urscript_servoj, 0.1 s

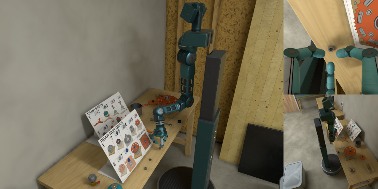R joints -61 -11 105 37 -78 111, 150 261 39, 0 0 -100, 61 -79 0, 29, tips 0 -23 136, 20 11 137, -20 11 136. Torso joints 813. Base. Camera -340 1358 996, 45 -79 -42, -87 -49 -2
servoj([-1.0687, -0.1895, 1.8329, 0.6409, -1.3650, 1.9420])
rq_move(205)
set_thumb([0.000, -0.023, 0.136])
set_index([0.020, 0.011, 0.137])
set_middle([-0.020, 0.011, 0.136])
set_torso([0.813])
set_base([0.000, 0.000, 0.0000])

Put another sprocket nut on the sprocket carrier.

servoj([-1.0630, -0.1895, 1.8319, 0.6438, -1.3657, 1.9374])
set_thumb([0.000, -0.022, 0.136])
set_index([0.019, 0.011, 0.136])
set_middle([-0.019, 0.011, 0.136])
set_base([0.000, 0.000, -0.0001])
